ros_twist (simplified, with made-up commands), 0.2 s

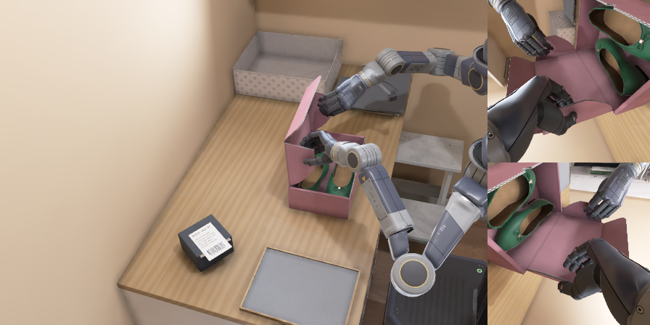R 542 -122 1008, 82 -9 -57, 10 99 -1, 27, tips 14 23 125, 21 65 126, 4 64 125, -13 64 122, -28 66 109. L 547 120 1005, 82 7 -57, -8 100 0, 8, tips 17 -36 122, 21 -57 123, 5 -62 124, -12 -61 122, -28 -63 109. Base. Camera 289 1150 2009, 30 -66 -69, -94 -33 -9

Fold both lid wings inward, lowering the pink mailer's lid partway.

right_twist: {linear: {x: -0.001, y: -0.003, z: -0.002}, angular: {x: 0.00, y: 0.00, z: 0.00}}
right_gripper: {position: 0.005}
right_thumb: {thumb_x: 0.009, thumb_y: 0.071, thumb_z: -0.024}
right_index: {index_x: 0.000, index_y: -0.034, index_z: -0.013}
right_middle: {middle_x: 0.000, middle_y: -0.017, middle_z: -0.011}
right_ring: {ring_x: 0.000, ring_y: 0.000, ring_z: 0.000}
right_little: {little_x: 0.000, little_y: 0.000, little_z: 0.000}
left_twist: {linear: {x: 0.001, y: 0.002, z: -0.004}, angular: {x: 0.00, y: 0.00, z: 0.00}}
left_gripper: {position: 0.000}
left_thumb: {thumb_x: 0.000, thumb_y: -0.025, thumb_z: -0.006}
left_index: {index_x: 0.000, index_y: 0.019, index_z: -0.001}
left_middle: {middle_x: 0.000, middle_y: 0.018, middle_z: -0.002}
left_ring: {ring_x: 0.000, ring_y: 0.016, ring_z: 0.000}
left_little: {little_x: 0.000, little_y: 0.012, little_z: 0.000}
cmd_vel: {linear: {x: 0.000, y: 0.000}, angular: {z: 0.00}}
